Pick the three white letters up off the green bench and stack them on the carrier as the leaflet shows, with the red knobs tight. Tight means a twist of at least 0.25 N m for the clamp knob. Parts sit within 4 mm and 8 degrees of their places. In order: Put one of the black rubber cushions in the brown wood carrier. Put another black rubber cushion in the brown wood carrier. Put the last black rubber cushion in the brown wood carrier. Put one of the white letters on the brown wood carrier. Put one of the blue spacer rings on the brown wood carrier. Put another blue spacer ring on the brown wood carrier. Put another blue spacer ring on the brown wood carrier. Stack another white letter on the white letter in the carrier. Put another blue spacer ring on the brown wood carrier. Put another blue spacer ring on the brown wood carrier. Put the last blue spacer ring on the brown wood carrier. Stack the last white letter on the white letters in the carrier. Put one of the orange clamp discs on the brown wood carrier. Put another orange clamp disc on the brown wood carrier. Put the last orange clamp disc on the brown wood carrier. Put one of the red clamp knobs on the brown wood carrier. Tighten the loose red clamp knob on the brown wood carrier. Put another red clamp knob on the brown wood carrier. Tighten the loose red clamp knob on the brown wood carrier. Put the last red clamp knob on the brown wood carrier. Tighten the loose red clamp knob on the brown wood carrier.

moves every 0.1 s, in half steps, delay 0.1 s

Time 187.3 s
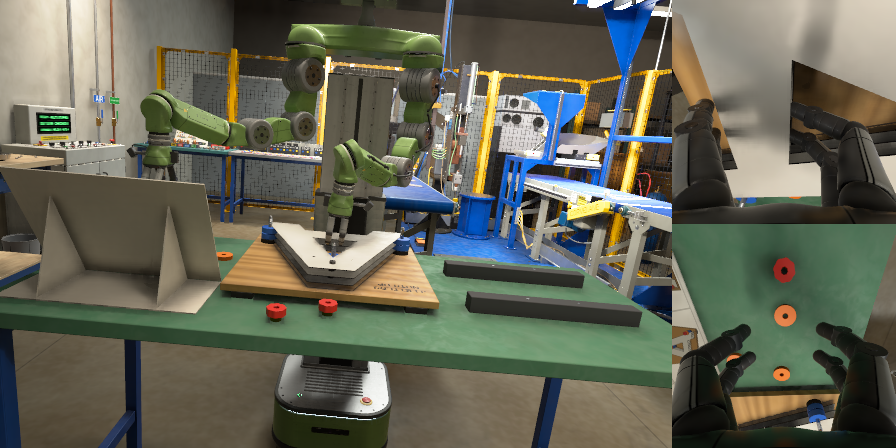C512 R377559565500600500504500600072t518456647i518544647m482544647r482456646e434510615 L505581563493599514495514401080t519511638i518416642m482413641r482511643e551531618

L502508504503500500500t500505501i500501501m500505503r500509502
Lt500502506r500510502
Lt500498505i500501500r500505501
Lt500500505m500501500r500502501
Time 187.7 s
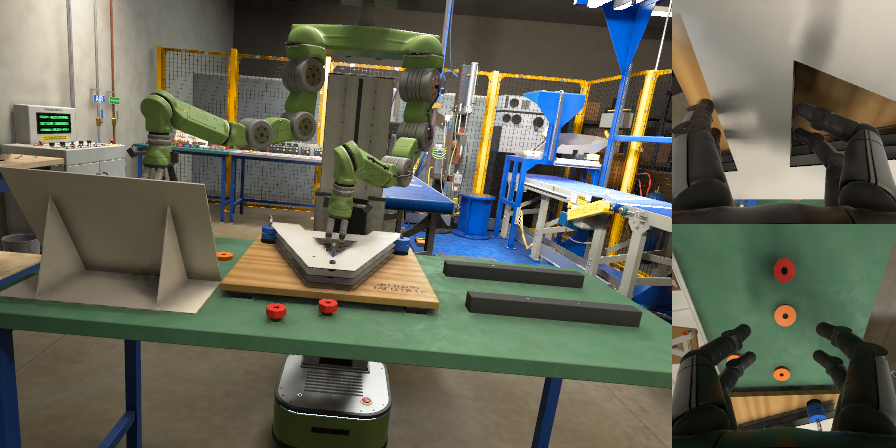C512 R377560565500600500504500600072t518456647i518544647m482544647r482456646e434510615 L505582564493599515495515401087t519519638i518416642m482415642r482521645e551531618

Lt500503505
Li500499500
hold
Lt500502501
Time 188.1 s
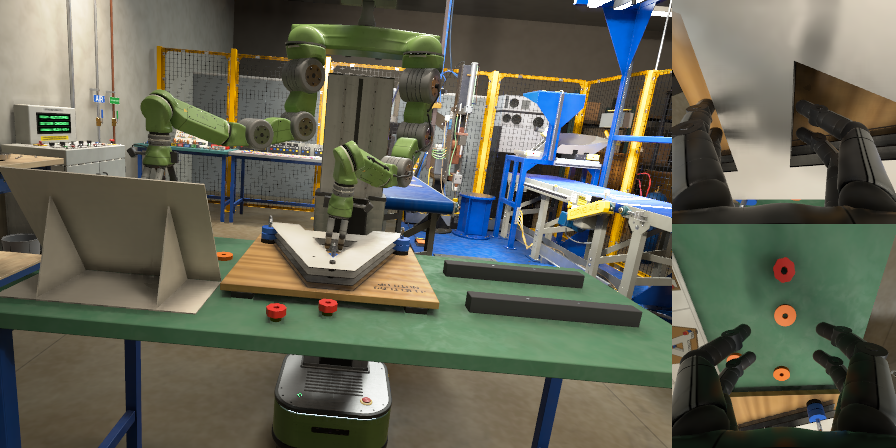C512 R377559565500600500504500600072t518456647i518544647m482544647r482456646e434510615 L505582564493599515495515401088t519521645i518417642m482417642r482523646e551532618

hold
hold
L503500502
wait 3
R503510502 L502486501
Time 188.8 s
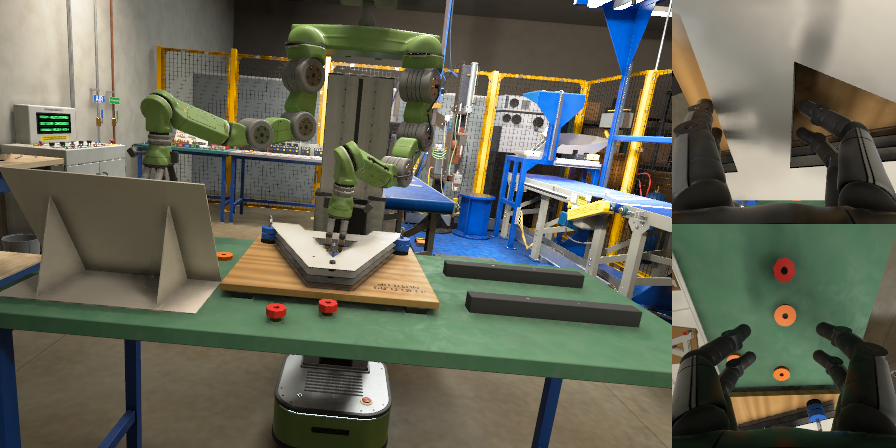C512 R377559565500600500504500600072t518456647i518544647m482544647r482456646e434510615 L505582564493599515495515401091t519523646i518416643m482416642r482523646e551532618

R505526504498502499500 L503472500
R508552506498506499500 L508458499
R508572506500508500500 L518448499498500499500
R509584507500508500500 L543456494
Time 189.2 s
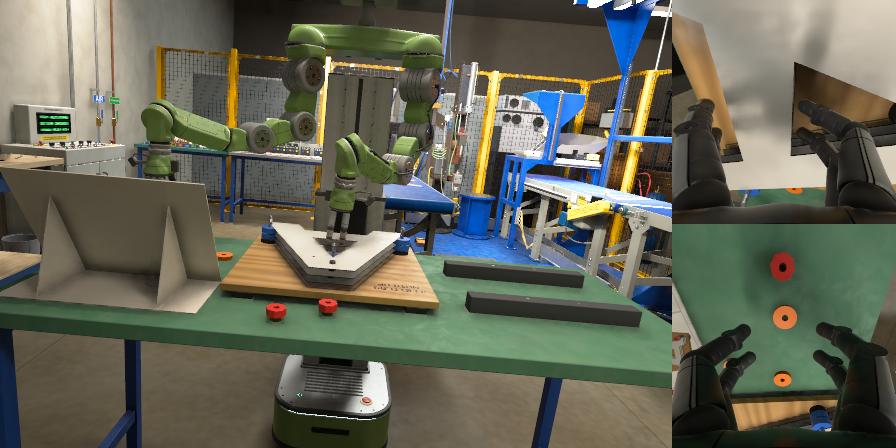C512 R378570566501600500507499600072t518456647i518544647m482544647r482456646e435516616 L507574563493599514495514401091t519523646i518416643m482416642r482523646e552529618

R508580506499508502500 L571470488498500499500
R506560505 L592478484498500499500
R506536502 L602480481497500498500
R503516502 L606482482497500498500
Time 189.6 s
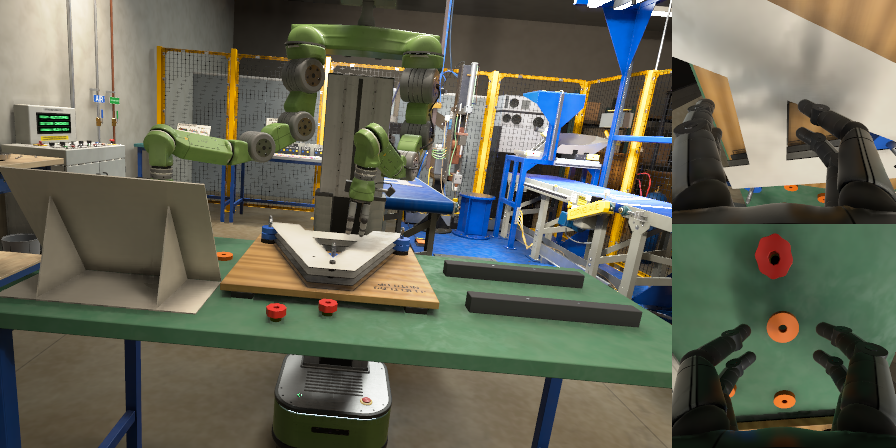C512 R379584566501600500511500599072t518456647i518544647m482544647r482456646e436521617 L524568560493599513495512401091t519523646i518416643m482416642r482523646e558525621

L605484484497500498500
L605484484498500496500
L606486485498500496500
L608490489495500496500
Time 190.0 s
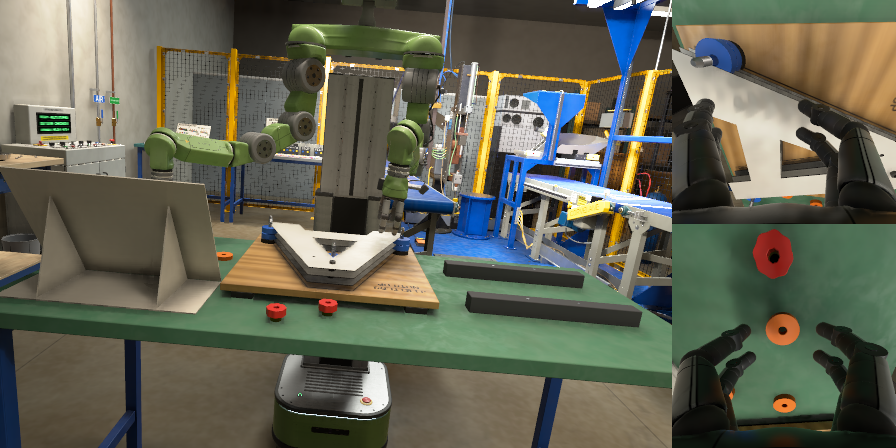C512 R379585566500600500511500599072t518456647i518544647m482544647r482456646e437521618 L544565557494599511495511401091t519523646i518416643m482416642r482523646e562522623

L609494492495500496500
L608496496
L608498499498500496500
L610498503495498496500
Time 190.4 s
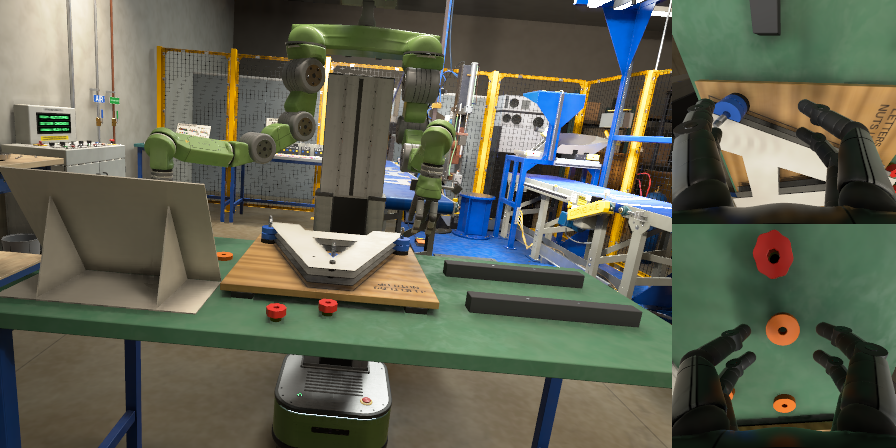C512 R379585566500600500511500599072t518456647i518544647m482544647r482456646e437521618 L567564555495600508496508400091t519523646i518416643m482416642r482523646e567520625

L610498506495498496500
L608496512
L607494516498500496500
L605492522495500496500
